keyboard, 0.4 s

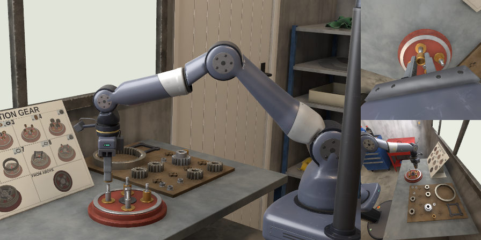R -194 562 1537, 0 100 0, -8 0 100, 22. Base. Camera 673, 1 25 97, 100 -2 0

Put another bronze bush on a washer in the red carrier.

> d1 f26 e1 x22
